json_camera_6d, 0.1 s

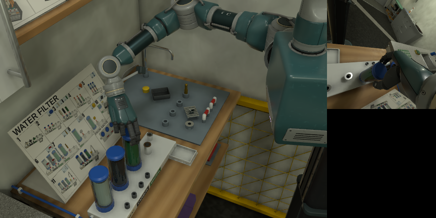R -109 79 1123, 1 78 63, 43 56 -70, 67, tips 15 6 124, 23 88 125, 6 88 125, -10 40 66, -21 39 59. Base. Camera 962, -2 -77 -64
{"arm": {"position": [-0.109, 0.079, 1.123], "rotation": [0.901, -0.281, 0.331, 0.434, 0.562, -0.704], "gripper": 0.067, "thumb": [0.015, 0.006, 0.124], "index": [0.023, 0.088, 0.125], "middle": [0.006, 0.088, 0.125], "ring": [-0.010, 0.040, 0.066], "little": [-0.021, 0.039, 0.059]}, "base": [0.000, 0.000, 0.000]}

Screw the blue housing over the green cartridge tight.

{"arm": {"position": [-0.110, 0.080, 1.123], "rotation": [0.592, -0.519, 0.617, 0.806, 0.364, -0.467], "gripper": 0.067, "thumb": [0.015, 0.006, 0.124], "index": [0.023, 0.088, 0.125], "middle": [0.006, 0.088, 0.125], "ring": [-0.010, 0.040, 0.065], "little": [-0.022, 0.039, 0.059]}, "base": [0.000, 0.000, 0.000]}
